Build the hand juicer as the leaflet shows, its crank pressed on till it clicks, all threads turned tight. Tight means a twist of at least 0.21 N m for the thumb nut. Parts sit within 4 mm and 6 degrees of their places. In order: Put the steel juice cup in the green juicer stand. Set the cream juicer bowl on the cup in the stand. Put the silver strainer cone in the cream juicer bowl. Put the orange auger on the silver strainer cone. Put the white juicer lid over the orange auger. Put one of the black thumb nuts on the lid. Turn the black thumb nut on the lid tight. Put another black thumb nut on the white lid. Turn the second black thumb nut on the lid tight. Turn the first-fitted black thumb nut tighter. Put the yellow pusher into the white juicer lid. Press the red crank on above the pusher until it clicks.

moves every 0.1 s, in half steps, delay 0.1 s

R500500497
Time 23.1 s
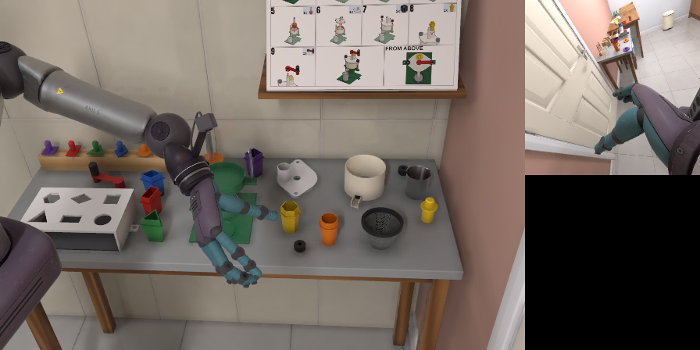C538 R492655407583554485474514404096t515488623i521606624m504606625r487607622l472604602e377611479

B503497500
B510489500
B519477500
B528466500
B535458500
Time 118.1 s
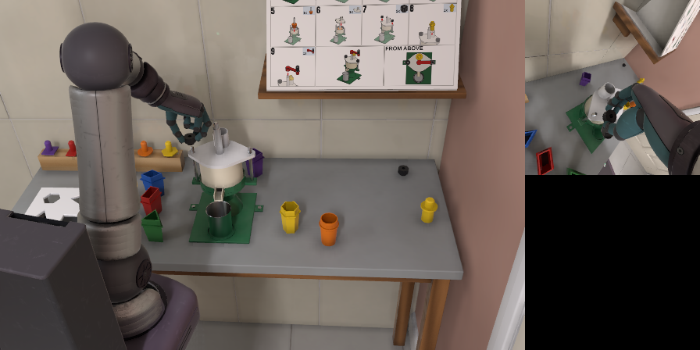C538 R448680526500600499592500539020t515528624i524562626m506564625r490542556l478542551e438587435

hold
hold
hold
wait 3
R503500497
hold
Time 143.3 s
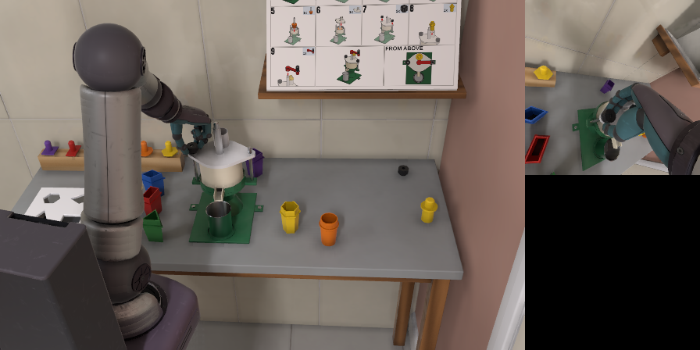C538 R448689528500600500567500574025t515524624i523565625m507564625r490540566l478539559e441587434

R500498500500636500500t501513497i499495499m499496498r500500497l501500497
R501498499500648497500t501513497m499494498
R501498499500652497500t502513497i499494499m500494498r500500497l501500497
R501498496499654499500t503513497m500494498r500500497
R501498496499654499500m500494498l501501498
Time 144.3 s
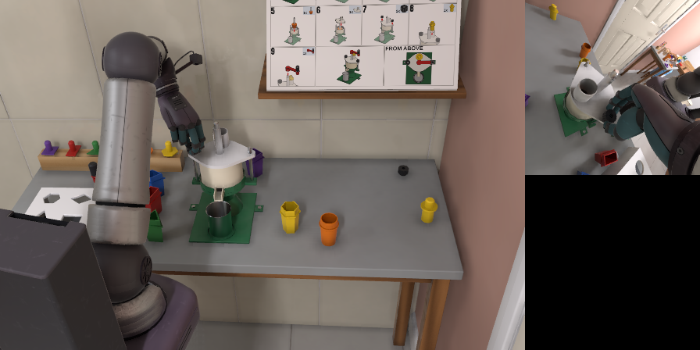C538 R448689528500600500550500414020t514528624i523564625m506563625r490540559l479539554e440606469

hold
Rr500501498l500501499
hold
Rt502510498i500495499m500495498r500501499
Rt501503499i500499499m500498499r500500501
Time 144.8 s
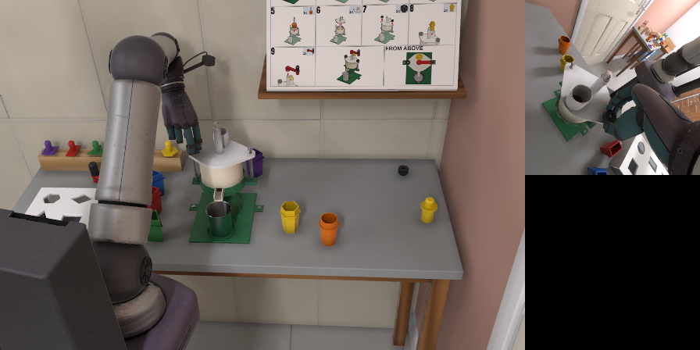C538 R448689528500600499534499406020t515528624i523564625m506563625r490541556l478541551e441608471

R501498499500492500500t500499500i500501500m500501500r500499501l500499501
R501500499503452500500t500497500i500504500m500503500e484482485
R501500499503408500500t500497500m500503500
R500498497501372501500i500502500
R500498497500356500500t500499500m500501500
R500496497500350500500i500501500m500503500r500500502l501500502
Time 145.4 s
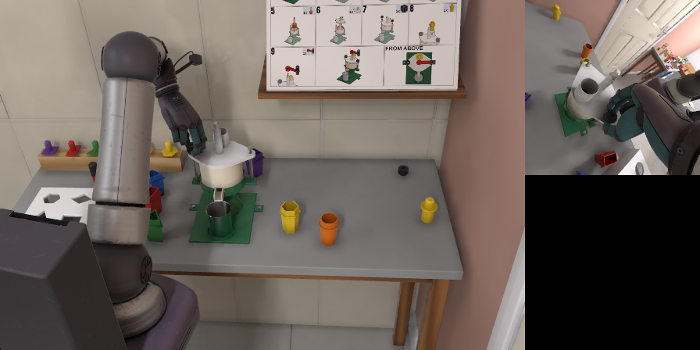C538 R448690528499600500567500425028t514524624i524567625m506566625r490541557l478540552e439603466

R500498497501348499500r500501504l501499504
R500498497501348499500r500500505l501499503
R500498497501348499500i500501500
R498498496501348499500l500500502
R500498494501356499500t501505500i500496500m500495500r500500504l500500504
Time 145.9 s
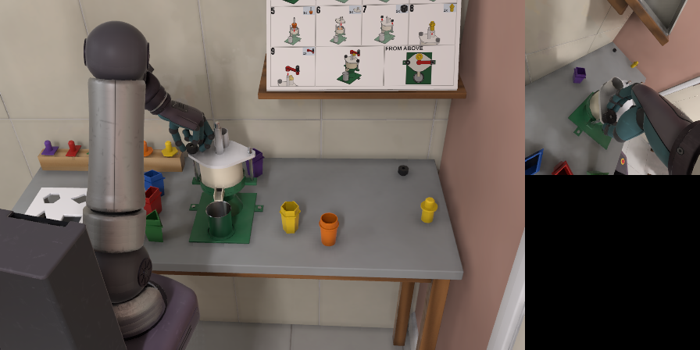C538 R448690528500600499595500530030t514524624i524569625m506569625r490540562l479539556e440589442

R500496494503394500500i500496500
R501496496503446500500m500495500
R501498499501518501500t500501500i500501500m500499500e490500508
R501500499500578500500t500505499i500498500m500498499r500500499l500500499
R501498499500616500500t500511497i499495499m500496498r500500497l501500497
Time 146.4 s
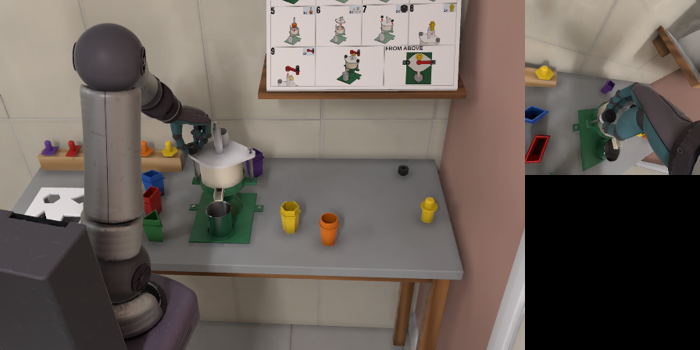C538 R448689528500600500572500570024t516526625i524566625m506565625r490540566l478539560e440587436

R501498499500632500500t501514496i499494498m500494497
R501498499500638497500r500500497l501501497
R501498499499634499500t504515496i499495498m499494498r500500497l501500498
R501496499499598499500i499495499l500500498
R501496499499558499500t505515496r500500497l500500498
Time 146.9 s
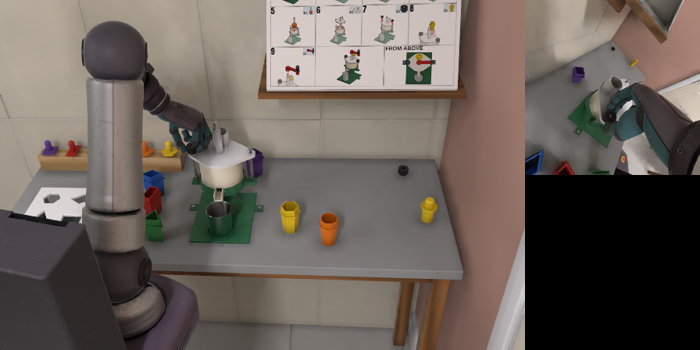C538 R448690528499600500599501490021t513528624i523564624m506563625r490540562l479540556e438595455

Rm500494498l500500498
Rt505514497r500500497l500501498
hold
hold
Rt502507498i500497499m500497499
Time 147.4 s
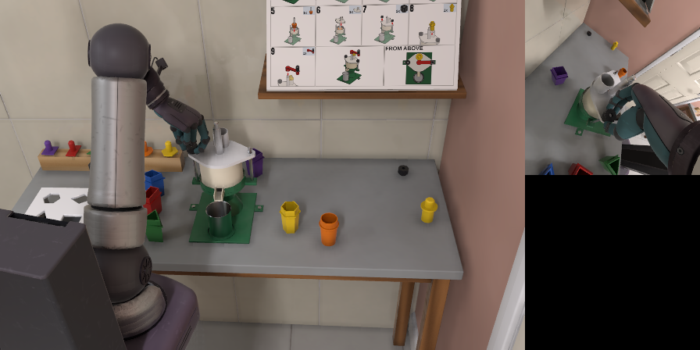C538 R448690528500600499596500473021t514528624i523565625m506564625r491540558l479540553e438596457

Rt500500499i500499500m500499500r500500501l500499501
Rt500498500i500502500m500502500
R504494498t500496500i500504500m500504500
R504476496i500504500
R505456491t501500500i499500500m500501500
R515450478t501495500i500505500m500507500r500500502l500500502
R528458463i500505500
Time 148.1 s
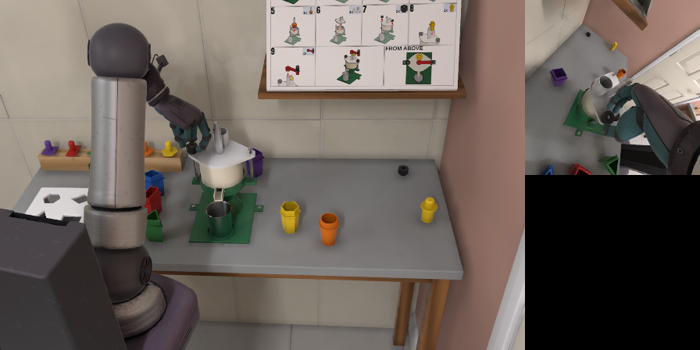C538 R448687528500600499596500473029t514524624i523568625m506567625r491540559l478540554e438595456

R555478434
R579496404i500503500r500500502l500500502
R599520385500498500500
R610540379500494500500r499500502
R616562387499490501500r499500502l500500502
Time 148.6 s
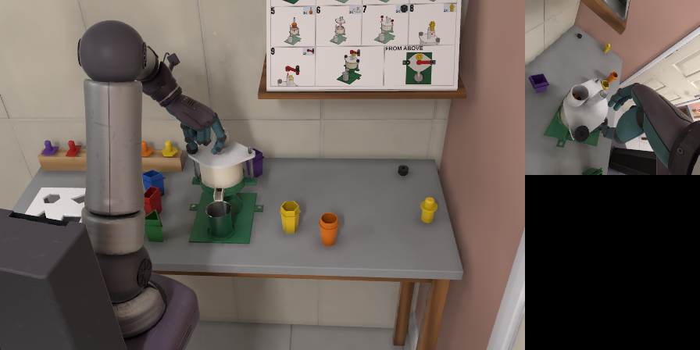C538 R461684512500600499596500474039t514519624i523574625m506574625r491540562l478539557e440588439

R621576399496484502500r500500502
R628584422493480502500r500500502
R636586443489474501500r500500502l501500501
R646582470486470501500
R653574493483468501500l501500501
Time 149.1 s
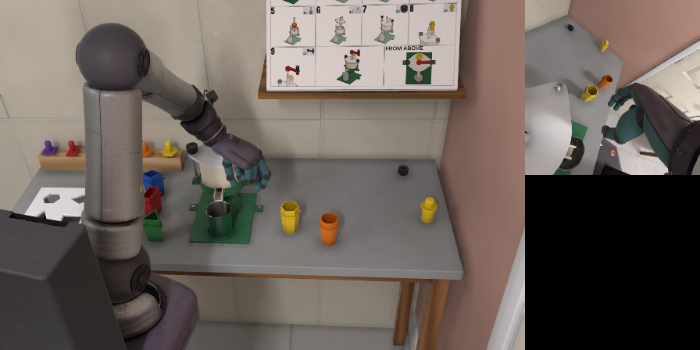C538 R486699495499600495599500486040t514519624i523574625m506574625r490540565l478539559e446588436

R658564519487470499500
R660556538493472499500e582550564
R661548555501478499500e584556560
R659542563510482498500
R656538572518488501500
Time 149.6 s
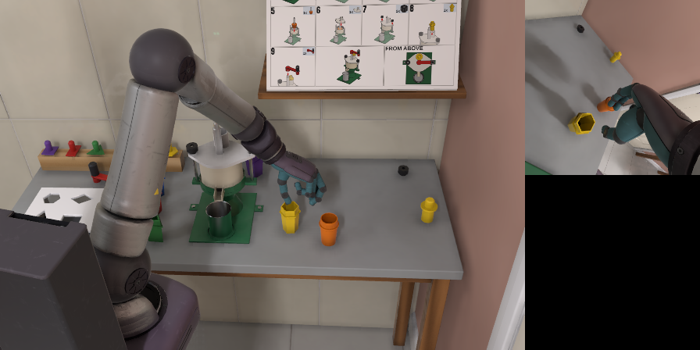C538 R517712501500599488600501505040t514519624i523574625m506574625r490540566l479539560e462598448

R655534576524492500500
R654532583530496500500
R651532586534500501500
R649532589537502501500
R647530588540502501500
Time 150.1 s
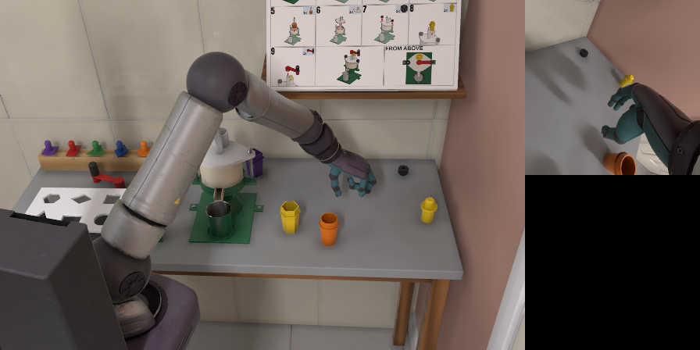C538 R545718515499600503600501510040t514519624i523574625m506574625r490540566l479539560e478610453

R642528588541504502500
R634526584541506502500e587626506
R620522576538506502500e571626508
R604520567534506501500
R585516555530506500500
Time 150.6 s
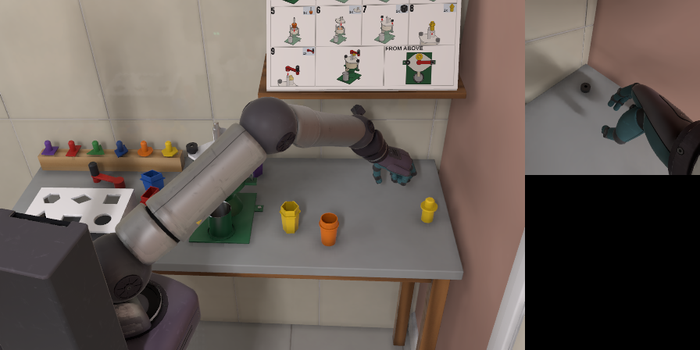C538 R572724533497596528600501508040t514519624i523574625m506574625r490540566l479539560e497633453

R566512544524506500500
R542506528517504499500
R522502515
hold
hold
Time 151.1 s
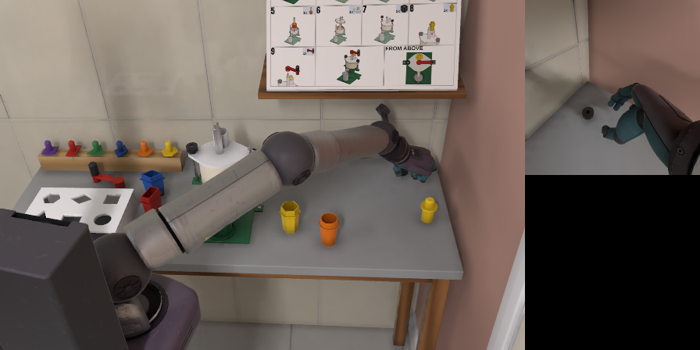C538 R586727542497591542600501505040t514519624i523574625m506574625r490540566l479539560e503650455

hold
hold
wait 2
R494496500
hold
hold
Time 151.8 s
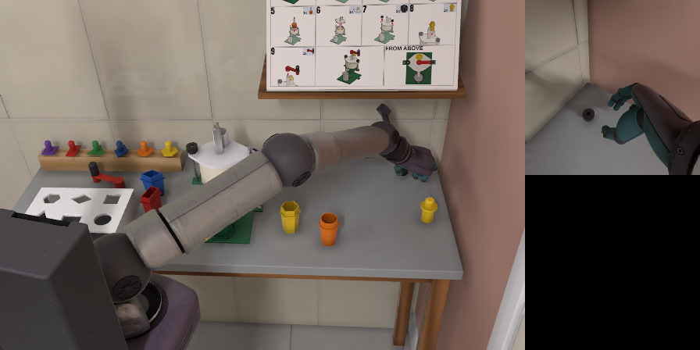C538 R586727542498591542600500505040t514519624i523574625m506574625r490540566l479539560e503650455

hold
hold
R495498520
R492502541t501505500i500496500m501495500
R490516559
R491528557i501496500
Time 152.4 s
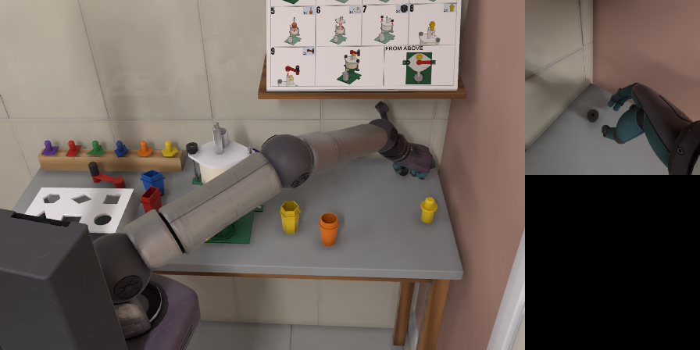C538 R585728547497591542600500505033t515522624i523572625m507570625r490540566l479539560e502655459

R494538546t500503500i501496500m500495500
R496538531t500503500i500496500m500495500
R497526516t500503500i500496500m500495500
Rt500503500i500496500m500495500
Rt500504500i500496500m500495500
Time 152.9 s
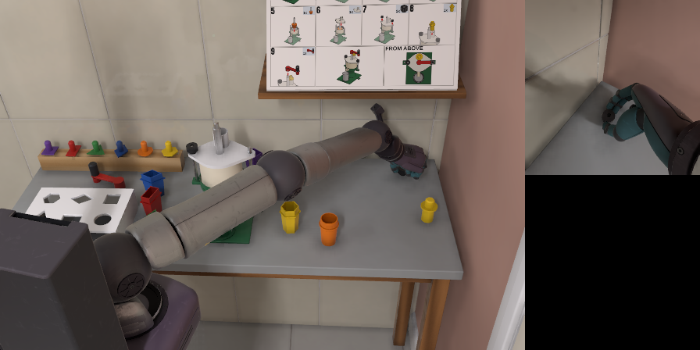C538 R584734554497591542600501505024t515526624i524567625m507564625r490540566l479539560e499667464

R497500500t500499500i500495500m499500500
Rt500504499i499499499m499499499
R497500500500498500500t500510498i499498499m499497498r500500498l500500498
Rt501514497i499497499m500495498r500500497
Rt500509498m500496499l501500497
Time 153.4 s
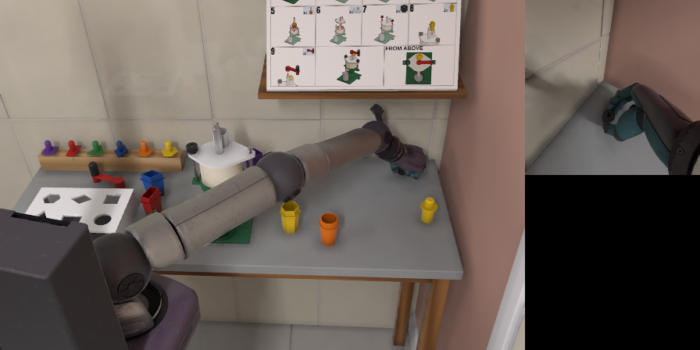C538 R584734554497591542600500506021t515528624i524565625m506563625r490540564l479539558e499668465

Rt500509498i499495499m500495499r500500497
Ri499494499r500500497l501501498
R491492495500502500500m500495498l500500498
R481478491501504499500t500510498m500495498r500500497l500500498
R458466484503510500500t501511497l500500498
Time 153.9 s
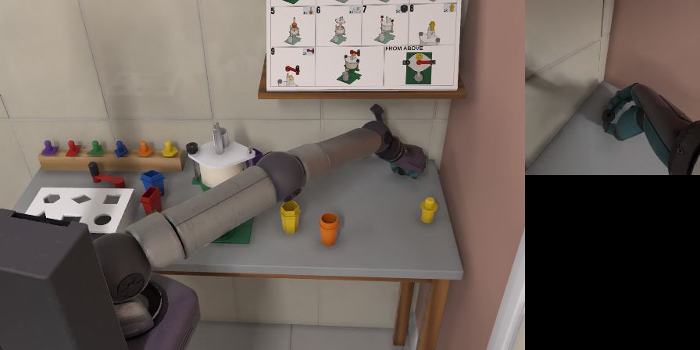C538 R584734554497591542600500505021t515528624i523565626m506562625r490540561l479540555e499667465

R434462472506516500500m500494498r500501497l500501498
R409464460506522500500t501512497l500501498e447342508
R384472446508528500500i499494498r500501498l500501498e402334533
R364476436511532499500t501513497i499493498m500493497r500501498e360344556
R349480425511536499500l500501499e322366574
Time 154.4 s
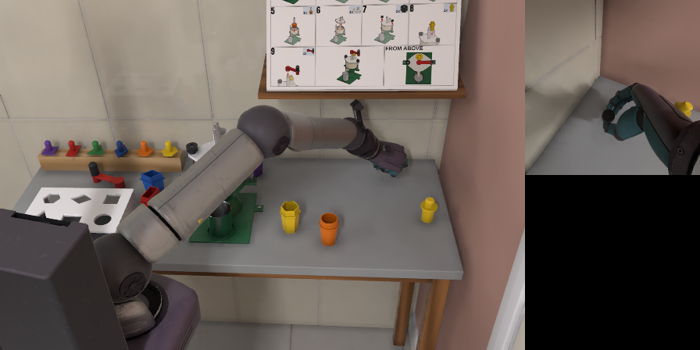C538 R568728549504589546600499493020t515528624i523565626m506562625r490541557l478541552e493641465

R342480418513538498500r499501499l500501499e293400582
R339480416513536498500t501513496r499502499e270432580
R340480414514532496500
R353480418513522498500
R367480420511514497500
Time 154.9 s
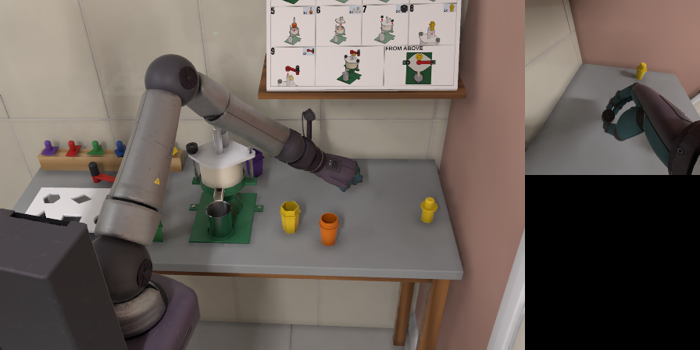C538 R538724533516584551596500471020t515528624i523565625m506562625r490543556l478542551e452621480

R389474426510502498500
R411462438508488497500
R425434451508478497500
R430404464506472497500
R425384475504474498500e423432433
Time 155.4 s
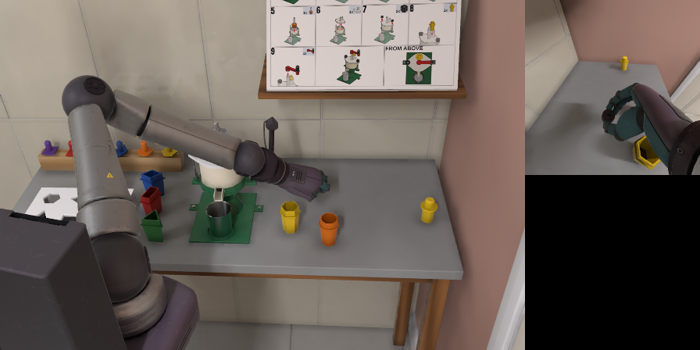C538 R516715520515580558597500475020t515528624i523565625m506562625r490543556l478542551e404633486

R421378483500480500500e447378398
R420382487e457368377
R426392489496494502500e447406389
R432404492494496500500e424464417
R437412492494498500500e407514445
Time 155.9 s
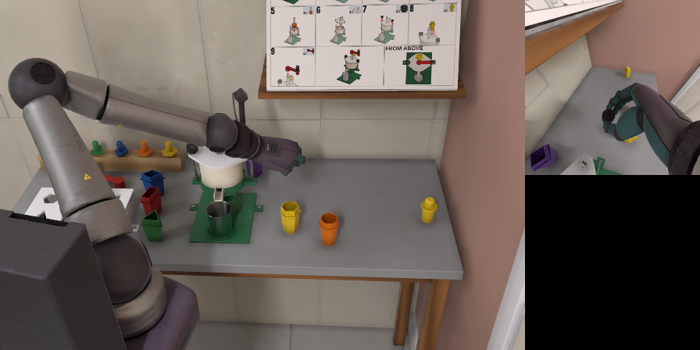C538 R502694518509581558599500484020t515528624i523565625m506562625r490543556l478542551e395615469

R430410491489496501500
R420404490486492501500
R425416494483484501500
R439440502485476502500
R462472515485468502500
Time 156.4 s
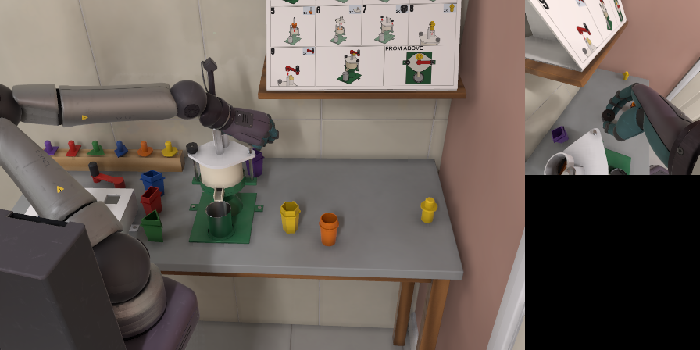C538 R487676516506585552600499490020t515528624i523565625m506562625r490543556l478542551e376619458

R479496527486460501500
R490516532487458499500
R496528531490460499500
R501536525493466499500
R501540520494474500500e555462502
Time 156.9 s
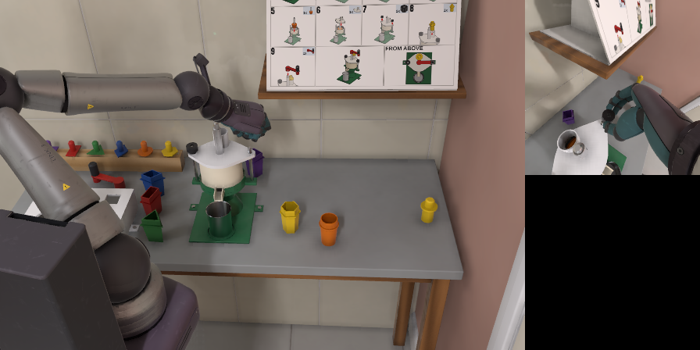C538 R483677521493590543599500516020t515528624i523565625m506562625r490543556l478542551e383609452

R502532510e536478505
R502520504499492499500
hold
hold
hold
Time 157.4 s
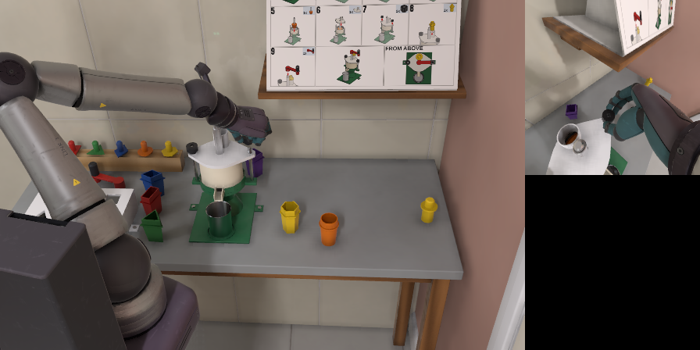C538 R483683524490591541597499525020t515528624i523565625m506562625r490543556l478542551e390604453

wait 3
R503498497
R504500496
hold
R504500496
hold
hold
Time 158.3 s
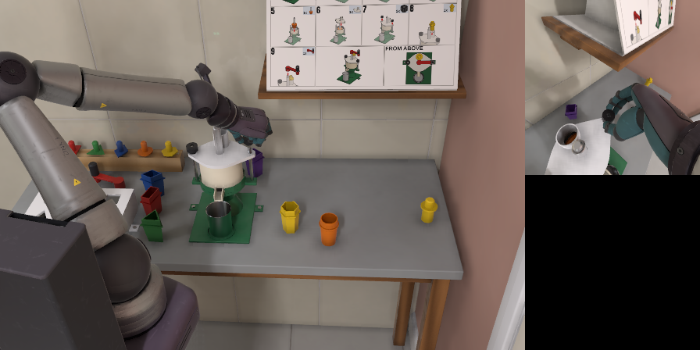C538 R483683523490591541597499525020t515528624i523565625m506562625r490543556l478542551e391604453

hold
R503500497
R501504499
R501508499500500503500
R501512499
R501512499t501512497i500494498m499492496
R500512497
